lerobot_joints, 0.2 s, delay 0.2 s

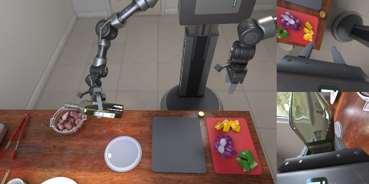R joints 10 61 -49 60 33 36 148, 550 -587 121, 94 33 -8, 3 -31 -95, 61. L joints 100 5 -108 104 -71 5 98, 459 40 215, 0 0 -100, -100 0 0, 59. Torso joints 794. Camera 1135 -288 963, -65 -10 -76, -6 100 -8
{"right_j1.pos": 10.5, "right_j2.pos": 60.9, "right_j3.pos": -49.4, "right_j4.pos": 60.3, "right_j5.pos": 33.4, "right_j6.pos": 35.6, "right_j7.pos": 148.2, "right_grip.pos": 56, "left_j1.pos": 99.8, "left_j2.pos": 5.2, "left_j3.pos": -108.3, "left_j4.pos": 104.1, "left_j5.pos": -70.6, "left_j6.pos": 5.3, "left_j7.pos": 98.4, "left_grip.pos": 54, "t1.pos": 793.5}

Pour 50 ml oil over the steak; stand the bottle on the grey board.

{"right_j1.pos": 8.8, "right_j2.pos": 57.1, "right_j3.pos": -43.7, "right_j4.pos": 57.3, "right_j5.pos": 32.2, "right_j6.pos": 40.6, "right_j7.pos": 158.6, "right_grip.pos": 47, "left_j1.pos": 99.8, "left_j2.pos": 5.3, "left_j3.pos": -108.3, "left_j4.pos": 104.2, "left_j5.pos": -70.6, "left_j6.pos": 5.3, "left_j7.pos": 98.5, "left_grip.pos": 54, "t1.pos": 793.5}
